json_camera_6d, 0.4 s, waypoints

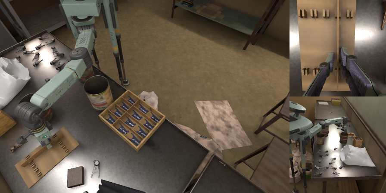R -473 230 816, -14 68 72, -74 -55 38, 15. Base. Camera 840, -1 -57 -82
{"arm": {"position": [-0.473, 0.230, 0.816], "rotation": [-0.656, 0.480, -0.582, -0.742, -0.549, 0.384], "gripper": 0.015}, "base": [0.000, 0.000, 0.000]}

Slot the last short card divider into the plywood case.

{"arm": {"position": [-0.473, 0.229, 0.815], "rotation": [-0.656, 0.481, -0.582, -0.742, -0.550, 0.383], "gripper": 0.000}, "base": [0.000, 0.000, 0.000]}
